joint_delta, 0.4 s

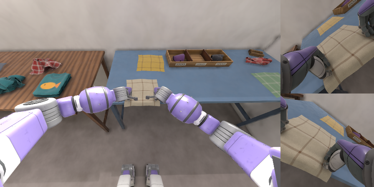R joints 44 27 -53 91 7 -66 58, 503 -114 14, 0 0 -100, 100 -8 0, 10, tips 15 36 124, 21 60 125, 4 60 125, -13 62 122. L joints 66 32 -85 90 17 -57 73, 504 80 15, 0 0 -100, -100 8 0, 14, tips 15 -32 124, 21 -61 125, 4 -62 125, -13 -62 122. Torso joints 497. Base. Head 0 54. Camera 121 0 600, 59 0 -81, 0 -100 0

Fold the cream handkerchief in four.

R501499499496501501499509t500495501i500504501m499503501r500501500 L500501499497500507496501t500501500i500500500m500500500r500500500 B500500500 E500500
